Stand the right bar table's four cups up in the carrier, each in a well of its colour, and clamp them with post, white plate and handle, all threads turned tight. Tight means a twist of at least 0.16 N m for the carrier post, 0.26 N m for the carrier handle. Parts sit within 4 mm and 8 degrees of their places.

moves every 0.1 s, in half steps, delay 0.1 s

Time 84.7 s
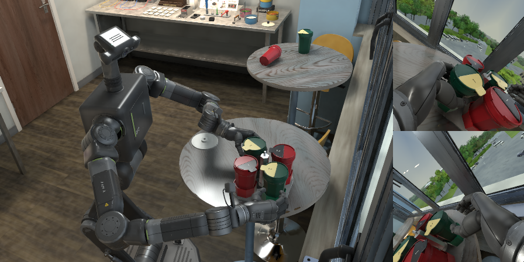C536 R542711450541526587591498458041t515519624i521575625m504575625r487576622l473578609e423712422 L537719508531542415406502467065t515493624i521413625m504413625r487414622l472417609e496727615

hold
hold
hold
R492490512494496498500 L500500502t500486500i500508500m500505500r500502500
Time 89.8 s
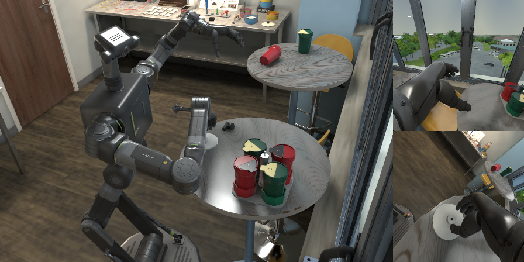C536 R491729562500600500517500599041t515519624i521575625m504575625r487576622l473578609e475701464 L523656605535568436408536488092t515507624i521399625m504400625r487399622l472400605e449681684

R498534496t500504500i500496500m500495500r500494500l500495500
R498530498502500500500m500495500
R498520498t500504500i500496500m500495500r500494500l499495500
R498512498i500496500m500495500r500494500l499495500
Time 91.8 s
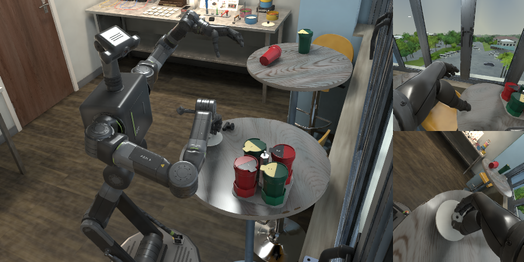C536 R497726553500600500519500598021t516529624i522565625m504565626r487560622l473561609e473701459 L523656605535568436408536488092t515507624i521399625m504400625r487399622l472400605e449681684

R552420429498504500500
R552420429
R552422429500504498500
R554424425500504498500e494454486
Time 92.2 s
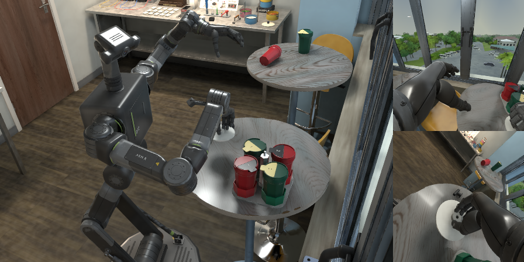C536 R509709539500600499521501598021t516529624i522565625m503565626r487560622l473561609e471692454 L523656605535569436408536488092t515507624i521399625m504400625r487399622l472400605e449681684

R556428421500504500500e494454488
R556434419500504500500
R560442416500504500500
R560456412
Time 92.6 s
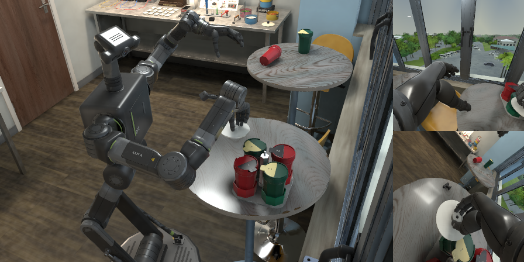C536 R521695522501600499524501597021t516529624i522565625m503565626r487560622l473561609e469684451 L523656605535568436408536488092t515507624i521399625m504400625r487399622l472400605e449681684

R565468406500504500500
R565482406
R565496406500504500500
R556510415
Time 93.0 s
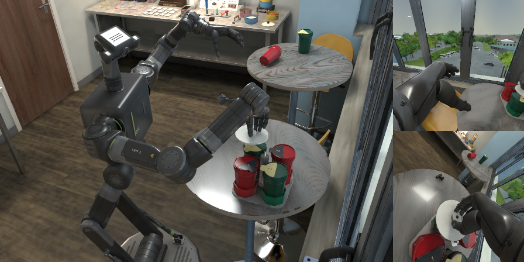C536 R535690503500600500526500597021t516529624i522565625m503565626r487560622l473561609e470679452 L523656605535569436408536488092t515507624i521399625m504400625r487399622l472400605e448681684

R542522433500502500500
R525524457
R511520480i498486495m501490495
R500510494
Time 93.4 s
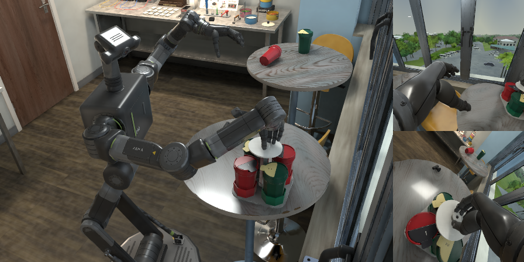C536 R543694491499600500527500596021t516529624i522565625m503565626r487560622l473561609e471677455 L523656605535569436408536488092t515507624i521399625m504400625r487399622l472400605e448681684

hold
hold
hold
R496500496502502498500
R494502494
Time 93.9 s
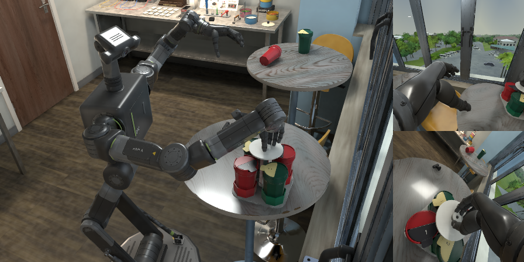C536 R543695491500600500527500596021t516529624i521565625m504565625r487560622l473561609e471678455 L523656605535569436408536488092t515507624i521399625m504400625r487399622l472400605e448681684

R494504494
R496506496
R496510498500500498500
R496514498
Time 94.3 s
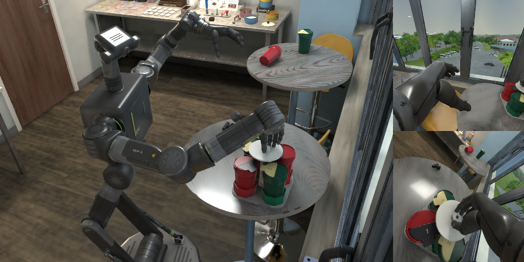C536 R543696490500600501528499596021t516529624i521565625m504565625r487560622l473561609e471680453 L523656605535569436408536488092t515507624i521399625m504400625r487399622l472400605e448681684

R496514498e494508492
R498516498t500523492m501490497e496506494
R498514498e496504494
R498514498e496508496
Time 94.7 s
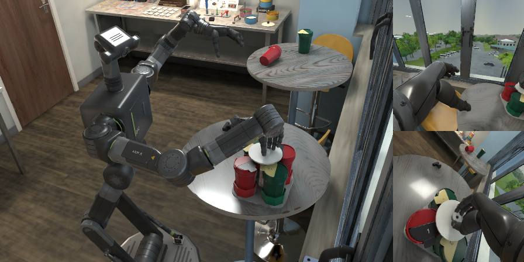C536 R543700490501600500528499596021t516529624i521565625m504565625r487560622l473561609e470681451 L523656605535569436408536488092t515507624i521399625m504400625r487399622l472400605e448681684

R498512498
R498510498
hold
hold
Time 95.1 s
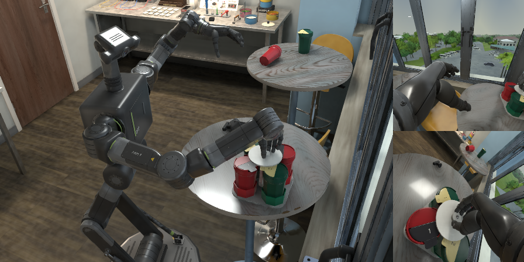C536 R543702490501600501528499596021t516529624i521565625m504565626r487560622l473561609e469683451 L523656605535569436408536488092t515507624i521399625m504400625r487399622l472400605e448681684

hold
Li499500500m500501500
Lt500501500i498499500m500514499r500507500l500501501
Lt500503499i496497499m500542484r500536493l501517505
Lt500505499i495496499m501551461r502555471l506549496
Lm502536455r503546452l508558469
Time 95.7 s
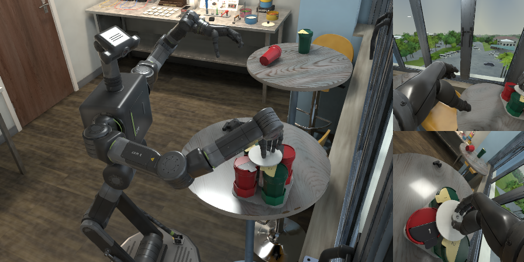C536 R543702490502600501528499596021t515529624i521565625m504565626r487560622l473561609e469683451 L523656605535568436408536488084t515508624i519398625m504420622r487414621l472405607e448681684

Lm502514468r503522455l505537450
Lm501503486l502510464
Ll500498484
hold
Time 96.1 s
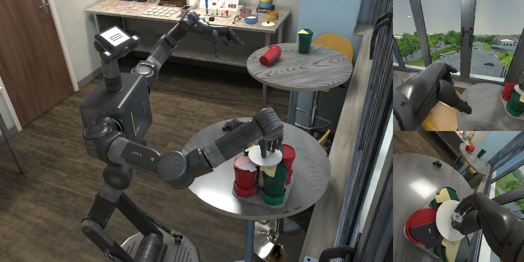C536 R543702490502600500528499596021t515529624i521565625m504565626r487560622l473561609e469683451 L523656605535568436408536488071t515512623i516397625m506457576r490460569l479462565e448681684

L498502496504502498500r500500499l500499497
L496508494506506494500
L494522492512516488500t500495501i499505501
L494536488522528485500t500489501i499511501
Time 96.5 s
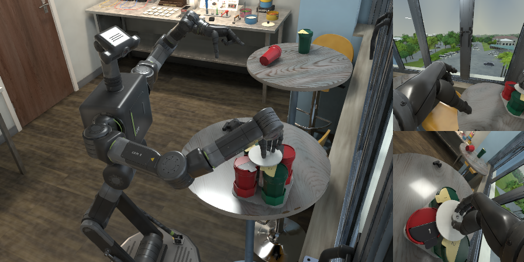C536 R543702490502600501528499596021t515529624i521565625m504565626r487560622l473561609e469683451 L523657605535569437408538491071t515512623i516397625m506457574r490460567l479461560e447681684

L494546486529536481500t500488501i500511500
L496552486531540477500t500496501i500499500r500500499
L494554486529540475500t500487501i500507501m500500498r500499498l500500498
L492556486529542471500t500496500i500502499m500499500r500499500l500500499
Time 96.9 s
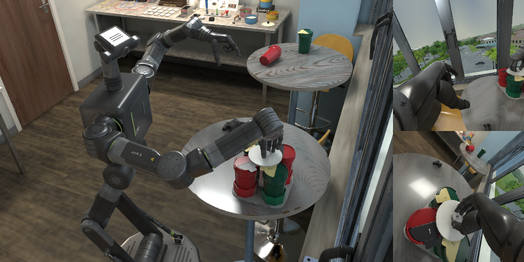C536 R543702490502600501528499596021t515529624i521565625m504565626r487560622l473561609e469683451 L522666603530576443415549520054t515501625i515407626m506457574r490460566l479461560e439679686

L490558486529540471500t500499499i500499498m500500501
L486560484529538469500t500503499i500497499m500500501r500500501l500500501
L482562482531538467500t500494500i500506501m500500499r500500499
L482562484531538467500t500483500i501517501m500500497r500500497l501500498
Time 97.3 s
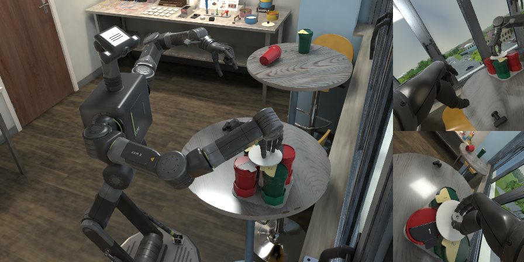C536 R543702490502600501528499596021t515529624i521565625m504565626r487560622l473561609e469683451 L520679600531581450437557553050t515497625i515408625m506456575r490459566l478461559e435679687

L480564481531538465500t500498500i500501500m499500500r500501500l501500500
L480564481529536467500t500507500i500494499m500500501r500500501
L478566481529536467500
L479566479531536467500r500500501
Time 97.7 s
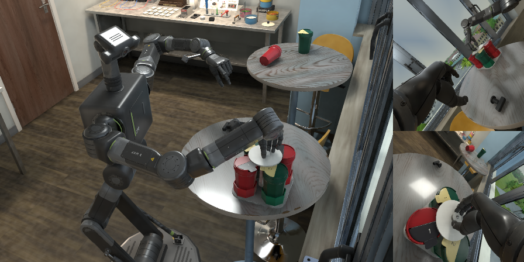C536 R543702490502600500528499596021t515529624i521565625m504565626r487560622l473561609e469683451 L516693597539582458468555577041t515491625i515413626m506456574r490460565l479461559e435680687

L479566479531536465500i500499500
L479570479531536465500
L478570481531536467500
L478568481531534467500
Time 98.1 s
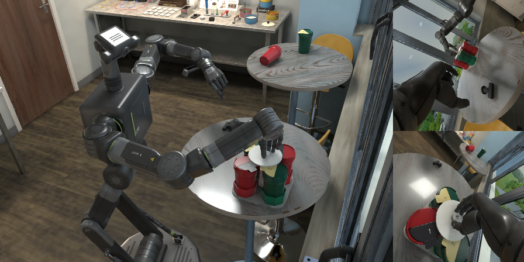C536 R543702490502600501528499596021t515529624i521565625m504565626r487560622l473561609e469683451 L512708594549580464502540592049t515497625i515410626m506456574r490460566l479461559e436681687

Rt500522492m501489495 L479568479531534467500
L479568479531534469500
L482560482527530473500
L488552484523524477500
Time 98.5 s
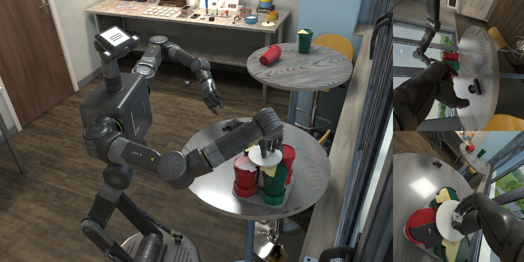C536 R543702490502600501528499596021t515528624i521565625m504565625r487560622l473561609e469683451 L509722590559574468532515593049t515497625i515410626m506456574r490460566l479461559e441682686

R498504496 L496536488514516484500
L504520490
L506508494
hold
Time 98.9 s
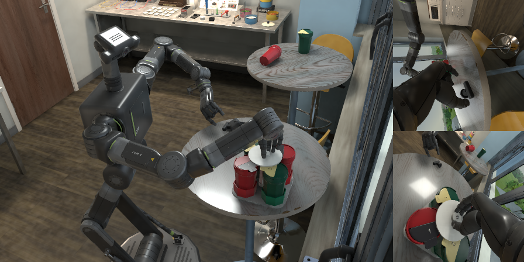C536 R543702491501600500528499596021t515528624i521565625m504565625r487560622l473561609e469683451 L508731588563570468545500589049t515497625i515410626m506456574r490460566l479461559e445684685

hold
L498498498
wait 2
L504504494502500500500
L510510492
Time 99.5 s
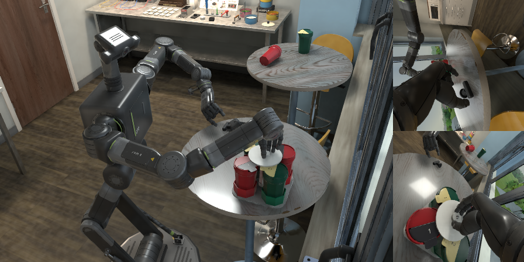C536 R543702491501600501528499596021t515528624i521565625m504565625r487560622l473561609e469683451 L509731588563571468545500589049t515497625i515410626m506456574r490460566l479461559e446684685

L516518488
L520524487i500502500
L522524487t500497500i500504500
L518520488
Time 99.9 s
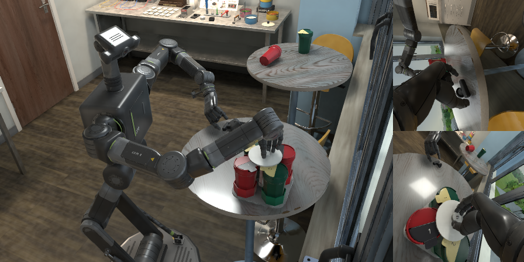C536 R543702491501600501528499596021t515528624i521565625m504565625r487560622l473561609e469683451 L513736586563571468545500589048t515497625i515411626m506456574r490460566l479461559e451686684

L512512490i500504500
L506508494t500497500i500504500
L502502496i500504500
Lt500497500i500504500
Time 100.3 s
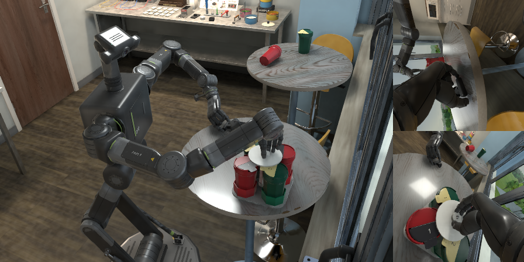C536 R543702490501600501528499596021t515528624i521565625m504565625r487560622l473561609e469683451 L515739585563571469545500589042t515493625i515416626m506456574r490460566l479461559e454688682

Li500505500
Lt500497500i500505500
Li500505500
Lt500496499i500505499r500500499
Lt500489499i501511498m500500497r500500497l500500498
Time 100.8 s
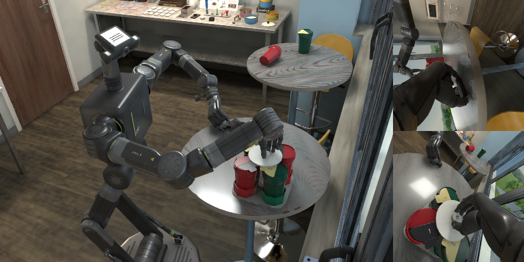C536 R543702490501600501528499596021t515528624i521565625m504565625r487560622l473561609e469683451 L515739584563571469545500589038t515491625i515421626m506456574r490460566l479461559e455688682

Lt501482498i502516497
Lm500500497r500500497l500500497
R498498498 Lt501480498i502518497m500500497r500500497
Lt501481498m500500497r500500497l501499498
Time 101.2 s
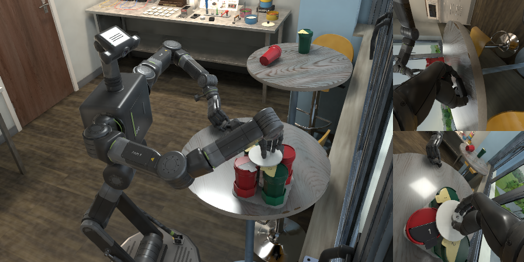C536 R543702490501600500528499596021t515528624i521565625m504565625r487560622l473561609e469683451 L515738584563571469545500589036t515490624i515422625m506456571r490460563l479461557e455688682

Lm500500497r500500497l501499498
hold
Rt500514496i500492498m500494497 L496494498m500500497r500500497l500500498
Rt500502500i500499500m500499500 L496486498
Rt500499500i500501500m500501500r500501500l500501500 L500474490498496504500m500500497r499499498l500500498
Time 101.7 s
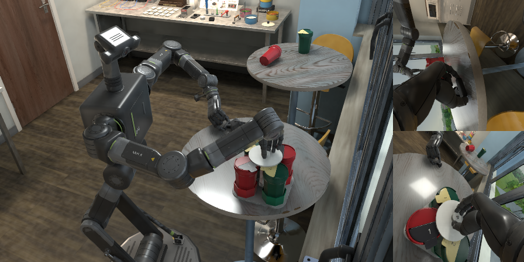C536 R543702490501600500528499596022t515528624i521565625m504565625r487560622l473561609e470683451 L515738584563571469545500589036t515490624i516422625m506456567r491460559l479460554e455688682

Rt500499500i500501500m500501500r500502500l500502500 L509460468490486516500
Rt500499500i500502500m500502500r500503500l500503500 L517450444481478528500
Rt500498500i500503500m500502500r500503500l500503500 L524446431477472533500m500499499r500499499l500499499
R498496496t500493500i500507500m500507500r500510500l500510500 L526444423475468537500
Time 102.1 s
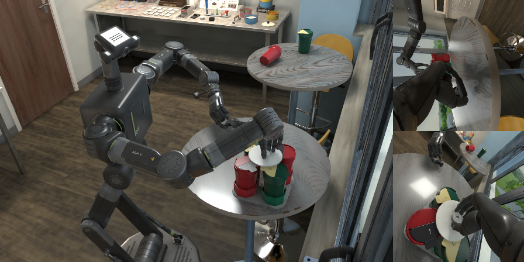C536 R543702490501600500528499596026t515526624i521567625m504567625r487561622l473563609e469683451 L517731579558575469536510593036t515490624i516422625m506456564r490459557l479460552e460689680

R496490498t500492500i500507500m500506500r500511500l500511500 L528442423475466539500
R494478494502502500500i500504500r500509500l500509500 L526442427475466539500r500498499
R492462482508510502500t500499500i500501500 L524444433475466537500
R491458462514520506500t500497500i500503500m500504500r500505500l500505500 L522442435473464537500
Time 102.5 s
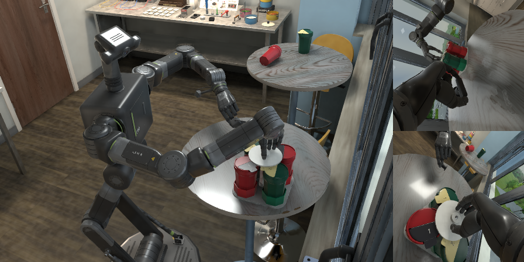C536 R543700490501600501529499596040t515519624i521574625m504573625r487573622l473574609e469682451 L523720563543584467508533594036t515490624i516422625m506455563r490458556l478459551e474692672

R490470430520532511500t500492500i500509500m500509500r500509500l500509500 L522444437473462539500
R488488408526542515500t500487500i500514500m500514500r500514500l500514499 L522446439473462539500e547496457
R489502398530548515500t500484500i500516500m500516500r500516499l500515498 L522446439473462537500
R490508406530548515500t500483500i500515500m500517500r500517499l500514496 L520450440473462537500
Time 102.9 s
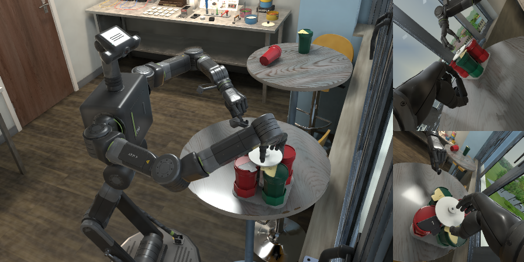C536 R541694478496599515549489586056t515511624i521583625m504583626r487583622l473585609e465682445 L528709550529587460473547584036t515490624i516423625m506455563r490457556l478459551e485691663

R492514416530548515500t500487500i500512500m500512500r500512500l500510496 L519452444473462537500
R494518430530550515500r500507500 L519454446473460537500
R495522446532552515500e447534457 L517456446471460537500
R495524462534550513500 L518460442471460535500
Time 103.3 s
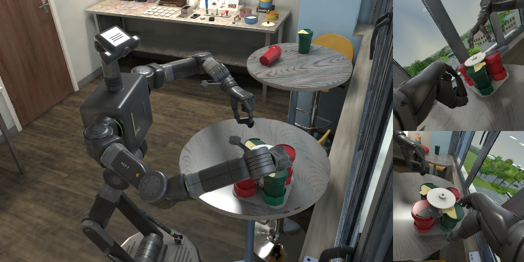C536 R540697460494592538578480560091t514493624i521600625m504599626r487600622l473600605e455688435 L532699537518585450439549562036t515490624i516423625m506455563r490457556l478459551e494692651

R495524474534550513500 L516464440471460535500
R496522482534550513500 L516466436471460535500
R496520488534550515500 L516472434471460533500e532504411
R496520494534550515500 L516476428471460533500e529504403
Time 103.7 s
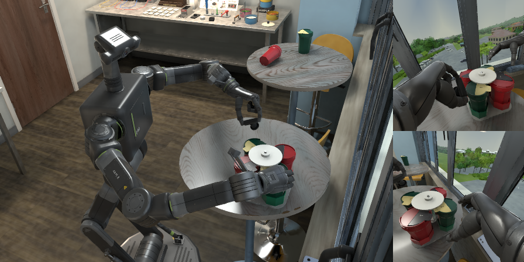C536 R540702454504580560595478522092t515493624i521601625m504600626r487601622l473600604e443696427 L536692524513577438413539531036t515490624i516423625m506455563r490457556l478459551e502695635

R496518498534550513500 L516480424469460531500e525504397
R496522504536550513500 L514486420469460531500
R500524512536550513500 L514490416471462529500
R505526524530544513500e470498489 L512492420471466527500
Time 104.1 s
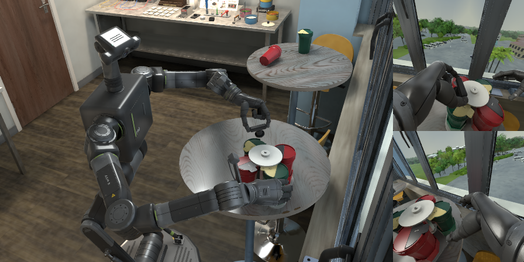C536 R540707454521564573598488482092t515493624i521600625m504600626r487601622l473600604e431701422 L540688507515566426402520498036t515490624i516423625m506455563r490457556l478459551e507696614

R513534540522532511500e490500498 L510506434475472523500
R517530546514520506500e508504504 L507512456482480518500t502481498i501518497
R513520536e510504504 L504516482492490508500
R507508520502502500500 L500512498
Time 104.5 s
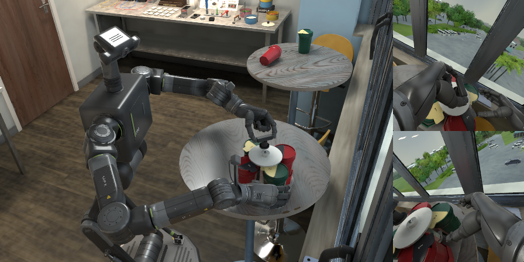C536 R543713460536554576591500458092t515493624i521600625m504600626r487601622l473600604e427701420 L543688492520556419403501476036t515490624i515423625m506455563r490457556l478459551e507698595

hold
R498498504
hold
hold
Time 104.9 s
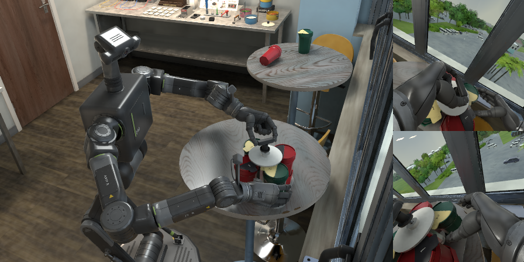C536 R545714462536553577590500457092t515493624i521600625m504600626r487601622l473600604e428702421 L543690491521555419403500475036t516490624i515423625m506455563r490457556l478459551e507699595

hold
hold
hold
R498496506 L498496508
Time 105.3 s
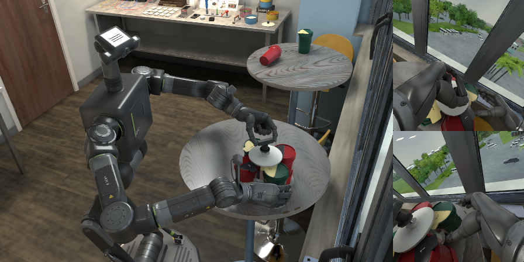C536 R545714462536553577590500457092t515493624i521600625m504600626r487601622l473600604e428702421 L543690491521555419403500475036t516490624i515423625m506455563r490457556l478459551e507699595

R498496508 L498496510
R498496506
hold
hold
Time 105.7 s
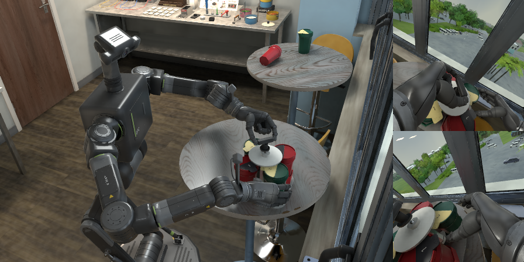C536 R545714463536553577590500457092t515493624i521600625m504600626r487601622l473600604e429702421 L543690492521555419403500475036t516490624i515423625m506455563r490457556l478459551e507699595

R502502510 L500498502
R506506518 L502500502
R511514530 L502504502
R515518536t500503500i500497500m500498500r500497500l500498501 L500506504
R515520536t500505500i500495500m500496500r500495500l500496502 L498508504500498500500
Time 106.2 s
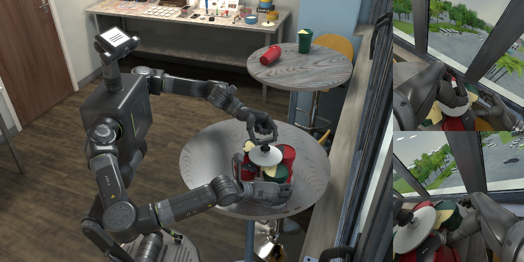C536 R546716466536553577590500457092t515493624i521600625m504600626r487601622l473600604e430702422 L543690492521555419403500475036t516490624i515423625m506455563r490457556l478459551e507700595

R513516532t500505500m500496500r500495500 L498508504
R507510524t500505500i500496500m500496500r500495500l500497502 L496508502t500481498
R504504514t500505500i500496500m500496500r500495500l500496502 L498506502
R500502508t500505500i500495500m500495500r500495500
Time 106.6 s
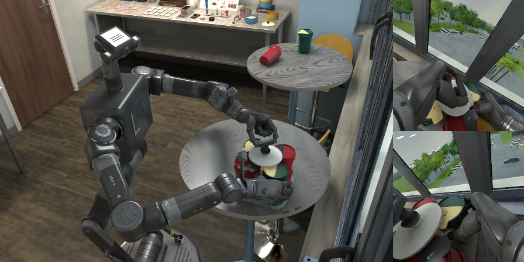C536 R549720472536553577590500457081t515499624i521595626m504595626r487595622l473596607e434705424 L544693492522555420403500474036t516490624i515423625m506455563r490457556l478459551e506701595

Rt500505500i500496500m500495500r500495500 L498498504
Rt500505500i500495500m500495500r500495500l500497501
Rt500504500i500495500m500495500r500495500l500496501
Rt500499500i499500500m500495500r500495500l500496501
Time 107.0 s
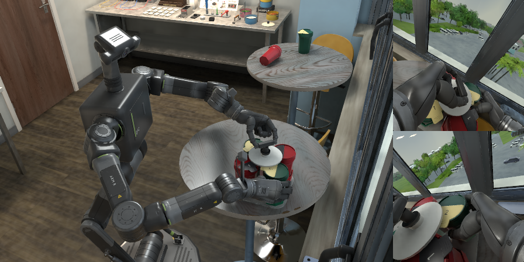C536 R549720473536553577590500457069t515505624i521589625m504589626r487588622l473592608e434705424 L544693492522555420403500474036t515490624i515422625m506455563r490457556l478459551e506701595

Rt500499500i500501500m500495500r500495500l500493501
Rt500507500i500497500m500500499r500499500l500495500
Rt501516500i500493500m500500499
Rt501522499i500490500m500498499r500499500
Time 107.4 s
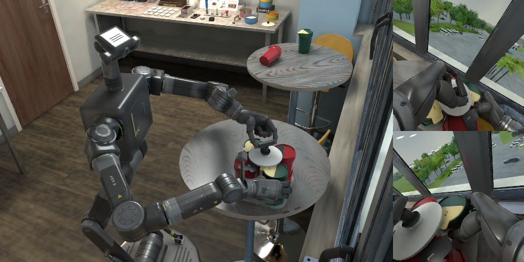C536 R549720473536553577590500457068t515504624i521588625m504586625r487585622l473584609e434705424 L544693492522555420403500474036t515490624i515422625m506455563r490457556l478459551e506701595

Rt501519499i500491500m500495500
Rt500518499i500490500m500494500
hold
hold
L496498502
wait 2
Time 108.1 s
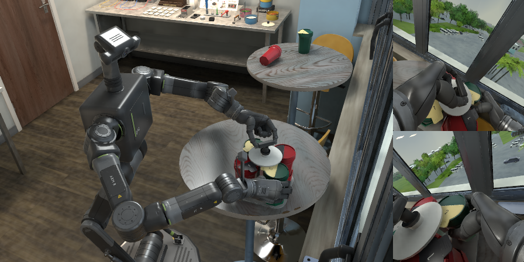C536 R549720473536553577590500457065t515507625i521587625m504587625r487586622l473584609e434705424 L544693492522555420403500474036t515490624i515422625m506455563r490457556l478459551e506701595

Rt500521498i500488499m501494499r501497500 L498498500516500504500t500486499i502514498
Rt501529496i500484499m501492499r501496500 L498496498532500507500t500495500i501505500
R498498502t501530496m500491499 L498496496540500509500t500501500i500499500
R498502502t501530495i499483499r500496500l499499500 L498496496540500511500i499499500
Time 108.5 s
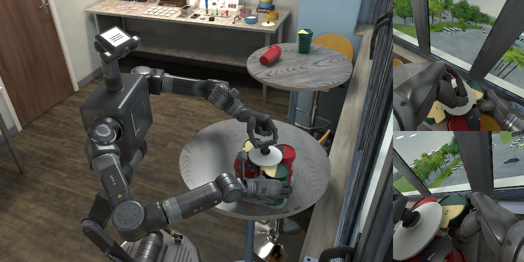C536 R549720473536553577590500457064t515507624i521587625m504587625r488586622l473584609e434705424 L543693492520567428403501474037t516490624i515421625m506455563r490457556l478459551e507697592

L500496496540500511500t499502500i499499500e493440452
R498504502 L500492498540502509500t500503500i500499500
L498490506536508507500t499505500i500493500m500500502r500501501l500501501
R498504504 L496492512532516505500t500507500i501489500m500501505r500501502l500501504
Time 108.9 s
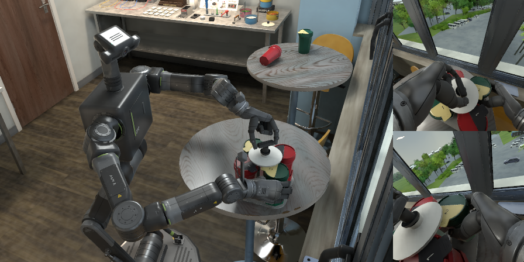C536 R549721472536553577590500457064t516508624i521587625m504587625r488586622l472583609e434705424 L543693491513586450403501476041t516493624i515419625m506455563r490457556l478459551e506685583

L496492514530520503500t499504500i500492500m500500506r500502506l500501503
L498492514528520501500t500501500m500500506r500501504l501501506
L496492514528520501500m500500505r500503504e494460496
L496494512530520503500m500501504r500502503l501501504e492450496
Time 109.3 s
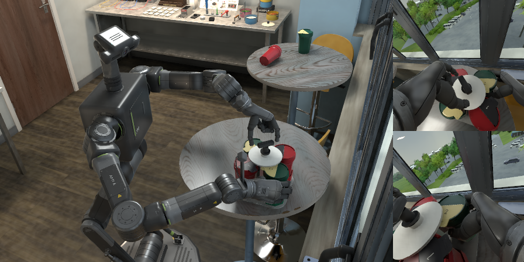C536 R549721473537553577590499457064t516508624i521587625m504587625r488586622l472583609e434705424 L543692494506595469401503490050t515498624i515410625m506456570r490459561l479460557e504679580

L496492514530520503500m500501503r500501503e490450494
L494490512528520503500l500500501e488452490
L494496514528520503500e486458490
Rt499530496m501491499r500496500 L490492512528520503500r500499501e482454490
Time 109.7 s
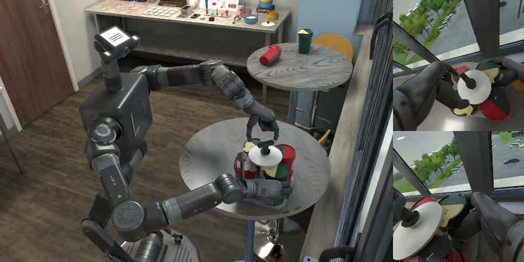C536 R549721473537553577590499457064t516508624i521587625m504587625r488586622l472583609e434705424 L541692497501599489400501505049t515497624i515410625m506457574r490461564l479461560e503669579

L476494511518512500500e488460500
L462496507r500499501e494470508
L472500493e492478496
L495500478e483478476
